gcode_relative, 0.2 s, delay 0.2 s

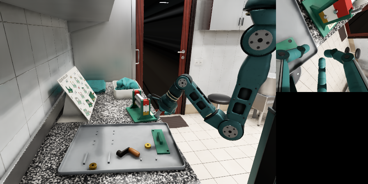R 389 -183 949, 18 -63 -75, -62 -67 41, 31, tips 0 -42 153, 13 7 152, -13 7 153. Base. Camera 363 662 1358, 18 -93 -33, -98 -20 1

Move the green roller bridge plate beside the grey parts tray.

G91 G1 X0.1 Y25.9 Z-8.1 A9.9 B-0.5 C-8.9 S31.4
